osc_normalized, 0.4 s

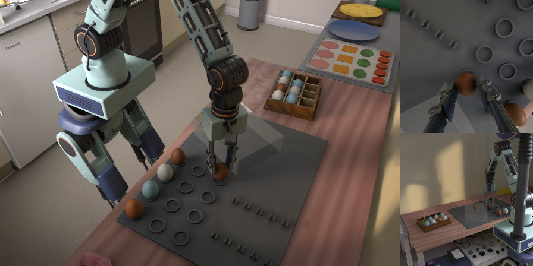R 505 -108 81, 0 -1 -100, -63 -78 1, 38. Base. Camera 737 -642 720, -36 65 -67, 87 49 0

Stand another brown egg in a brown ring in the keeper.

[0.097, 0.341, 0.390, 0.000, 0.000, 0.000, 0.47, 0.000, 0.000, 0.000]
